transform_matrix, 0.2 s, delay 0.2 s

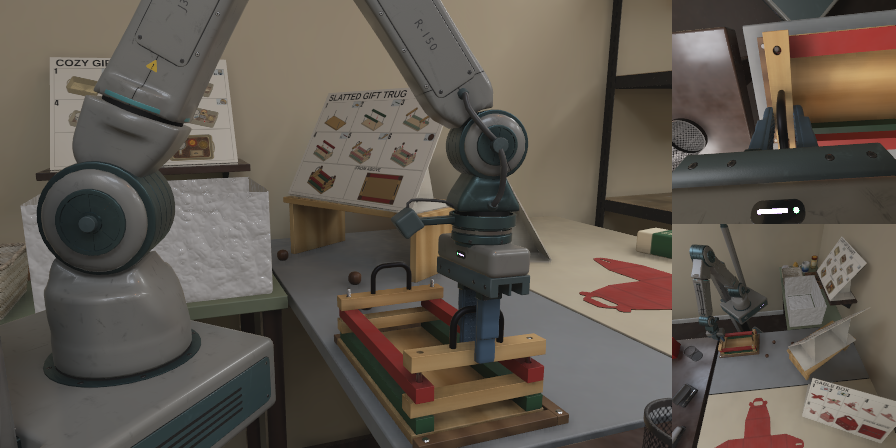R 246 -350 96, -5 -1 -100, 69 72 -4, 21. Base. Camera -310 -479 350, 86 47 -20, 48 -88 -2
matrix: -0.720 0.693 -0.050 0.246 0.694 0.720 -0.008 -0.350 0.031 -0.040 -0.999 0.096; gripper: 0.021
base: 0.000 0.000 0.000

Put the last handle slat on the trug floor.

matrix: -0.720 0.694 -0.025 0.245 0.694 0.720 0.015 -0.351 0.029 -0.007 -1.000 0.093; gripper: 0.000
